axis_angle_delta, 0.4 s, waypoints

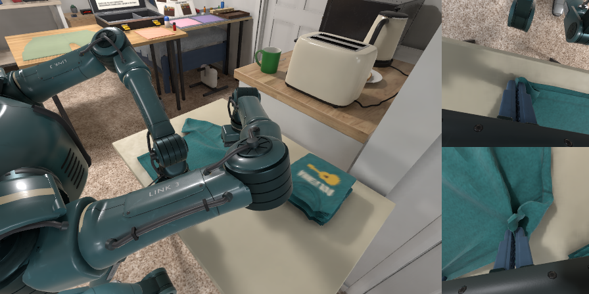R 530 -137 56, -1 0 -100, 88 -48 0, 4. L 305 -138 15, 1 0 -100, 1 100 0, 2. Base. Camera 145 -469 553, 50 55 -67, 75 -66 3

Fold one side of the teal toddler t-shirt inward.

right position: 0.3 1.4 -2.9; rotation: -0.01 -0.12 0.99 7.2; gripper: 1.8
left position: -0.1 0.0 -0.1; rotation: 0.16 0.99 -0.02 0.3; gripper: 0.1
base: 0.0 0.0 0.0
